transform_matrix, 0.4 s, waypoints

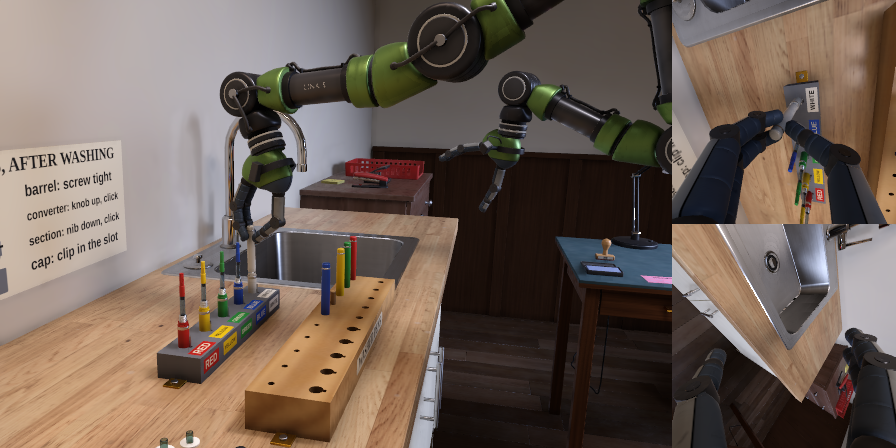R 393 -339 201, 67 -27 -70, 64 -27 72, 126, tips 0 -75 146, 12 74 147, -12 74 147. L 719 123 144, 27 -6 -96, -94 21 -27, 1, tips 0 9 144, 12 -10 146, -12 -9 147. Base. Camera 306 1034 365, 27 -94 -20, -96 -28 2
right matrix: 0.377 0.644 0.666 0.393 0.926 -0.265 -0.268 -0.339 0.004 0.717 -0.697 0.201; gripper: 0.126; thumb: 0.000 -0.075 0.146; index: 0.012 0.074 0.147; middle: -0.012 0.074 0.147
left matrix: -0.219 -0.938 0.267 0.719 -0.976 0.211 -0.060 0.123 0.000 -0.274 -0.962 0.144; gripper: 0.001; thumb: 0.000 0.009 0.144; index: 0.012 -0.010 0.146; middle: -0.012 -0.009 0.147
base: 0.000 0.000 0.000

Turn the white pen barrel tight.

right matrix: 0.377 0.643 0.666 0.393 0.926 -0.265 -0.268 -0.339 0.005 0.718 -0.696 0.201
left matrix: -0.977 -0.208 0.056 0.721 -0.215 0.942 -0.259 0.125 0.001 -0.265 -0.964 0.144; gripper: 0.000; thumb: 0.000 -0.001 0.140; index: 0.012 -0.001 0.143; middle: -0.012 0.001 0.143
